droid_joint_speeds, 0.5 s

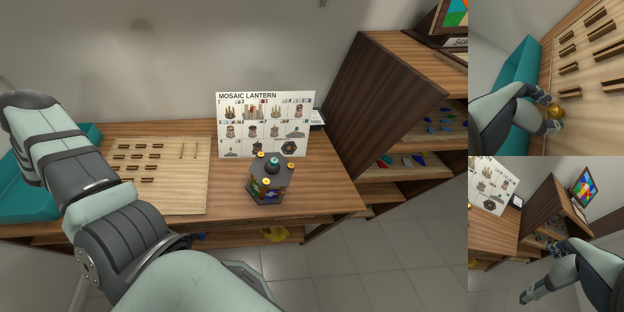R joints 169 53 58 123 79 -21 -25, 404 -251 422, 1 0 -100, 100 0 1, 81, tips 13 -10 103, 18 89 104, 3 90 105, -11 90 102. L joints 148 65 -84 95 -30 20 -5, 83 703 46, -1 -1 -100, -27 -96 1, 40, tips 13 -13 105, 20 -66 106, 5 -66 105, -8 -33 56. Torso joints 739. Base. Head 33 53. Camera 114 42 685, 51 33 -80, 55 -84 0

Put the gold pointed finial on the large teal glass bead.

[0.00, 0.00, 0.00, 0.00, 0.00, 0.00, 0.00, 0.00, 0.000, 0.000, 0.000, 0.000, 0.000, 0.000, 0.000, 0.000, 0.000, 0.000, 0.000, 0.000, 0.00, 0.02, 0.02, -0.01, 0.02, 0.01, -0.01, 0.73, 0.000, -0.016, 0.000, 0.000, 0.023, 0.000, 0.000, 0.017, 0.000, 0.000, 0.000, 0.000, 0.000, 0.000, 0.000, 0.000, 0.00, 0.00]
